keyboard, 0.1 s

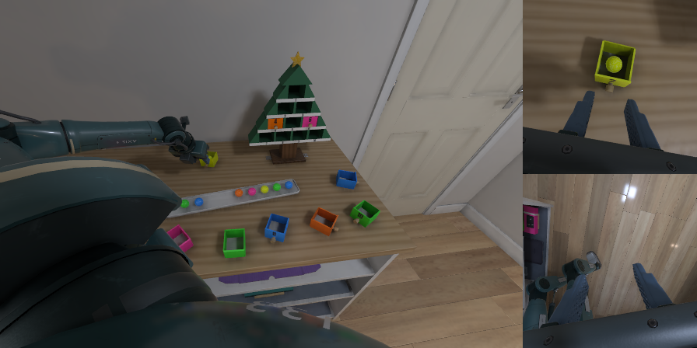R 461 373 -195, 0 100 -1, 56 -1 -83, 60. L -225 426 571, 7 85 52, 99 0 -15, 40. Base. Head 41 41. Camera 490, 0 65 76, 100 0 0

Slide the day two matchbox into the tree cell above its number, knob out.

L> d1 f9 w5 l1 x14
